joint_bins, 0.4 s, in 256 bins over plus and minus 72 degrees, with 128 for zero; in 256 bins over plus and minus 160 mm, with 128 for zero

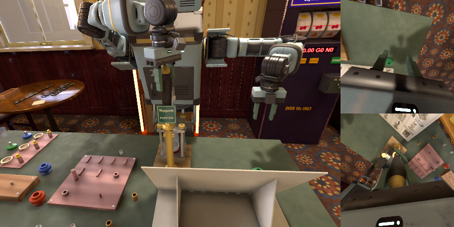R joints 139 1 -101 71 -61 90 14, 486 43 1149, 0 -1 -100, 81 -59 0, 40. L joints 116 89 -99 127 88 -86 34, 343 419 961, 0 0 -100, 7 100 0, 50. Torso joints 453. Base. Camera 1042 137 1346, -87 -13 -47, -12 99 -5

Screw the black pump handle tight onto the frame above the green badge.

134 126 117 128 138 121 202 71 127 128 127 128 128 129 128 116 130 128 128 128
